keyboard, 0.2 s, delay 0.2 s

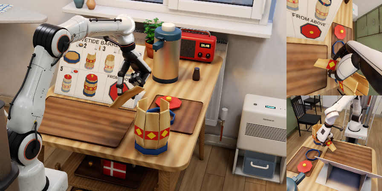R -39 871 1659, -24 87 -44, 75 45 49, 32, tips 22 31 176, 21 103 178, 9 64 88, -14 60 79, -31 59 72. Base. Camera 1772, 2 47 88, 100 -4 0

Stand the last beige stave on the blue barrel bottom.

> d29 r3 s20 k7 e6 l9 x15
